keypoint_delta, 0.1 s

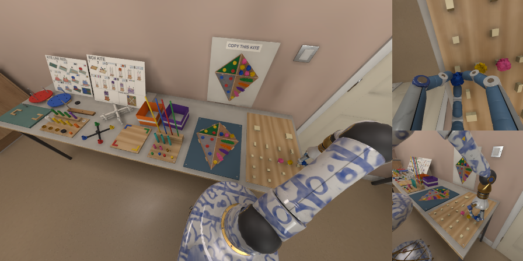R 620 712 305, 0 100 0, -59 0 81, 23, tips 0 -20 146, 17 9 146, -17 9 146. Base. Camera 1520, 0 80 60, 100 0 0

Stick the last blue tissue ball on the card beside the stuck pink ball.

R499499501491500512509501488t500504498i492496496m507497497 B500500500
